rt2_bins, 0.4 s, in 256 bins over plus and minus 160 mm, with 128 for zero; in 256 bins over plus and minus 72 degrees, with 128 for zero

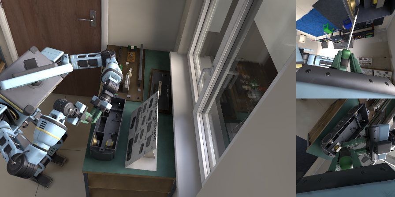R 467 -32 295, 29 48 -83, 12 84 53, 30. L 480 -7 266, -12 -83 -54, 95 -25 17, 25. Base. Camera 943 -758 1461, -15 65 -75, 92 36 13

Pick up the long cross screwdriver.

0 128 128 128 128 128 128 255 128 128 128 128 128 128 152 128 128 128
